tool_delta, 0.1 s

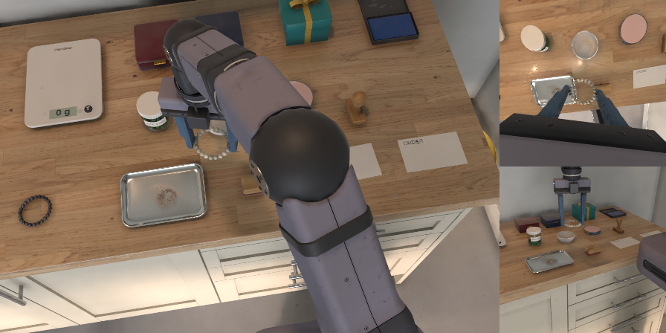R -99 843 458, 1 100 0, 99 -1 -13, 69. Camera 981, -3 90 43, 100 4 0

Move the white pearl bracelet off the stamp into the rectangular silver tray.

R473457507501500488496
